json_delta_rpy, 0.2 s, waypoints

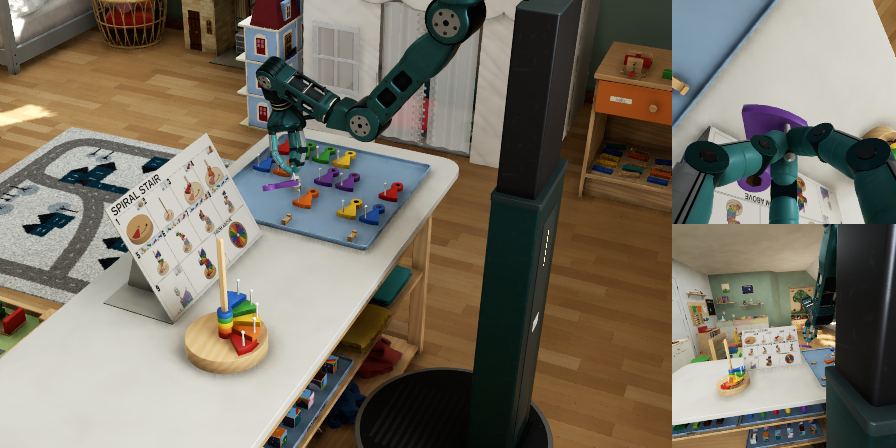R 475 1 199, -31 35 -88, -21 88 42, 0, tips 0 -5 151, 9 5 151, -6 3 152. Base. Camera -529 1862 1327, 37 -77 -52, -90 -43 1

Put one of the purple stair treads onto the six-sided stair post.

{"arm": {"position": {"x": -2.5, "y": 120.8, "z": 50.0}, "rotation": {"roll": 0.6, "pitch": -3.4, "yaw": 35.9}, "thumb": {"thumb_x": 0.0, "thumb_y": 10.7, "thumb_z": -5.9}, "index": {"index_x": -15.4, "index_y": -8.6, "index_z": -10.2}, "middle": {"middle_x": 15.0, "middle_y": -7.0, "middle_z": -10.0}}}
